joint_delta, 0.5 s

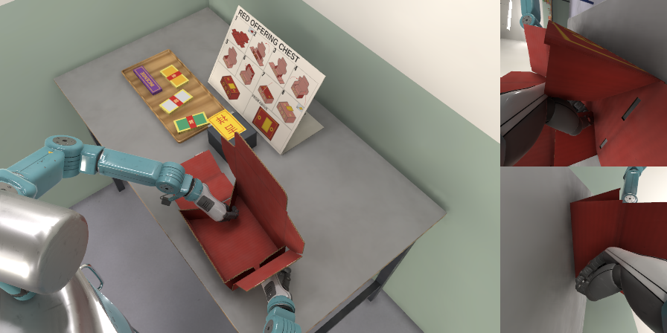R joints 30 37 -45 95 67 -24 -82, 545 -120 25, 74 12 -66, 0 98 18, 0, tips 15 44 122, 21 54 124, 4 50 124. L joints 50 43 -69 95 56 -28 -55, 549 134 20, 65 1 -76, -1 100 0, 0, tips 17 -41 123, 18 -56 125, 5 -51 122. Torso joints 293. Base. Camera 207 -404 1173, 35 45 -83, 78 -62 -1

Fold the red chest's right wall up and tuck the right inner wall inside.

R493495495490494521487500t499496500i501503501m500502501 L500496491491513506488500t501476488i501517492m500504498 B500500500
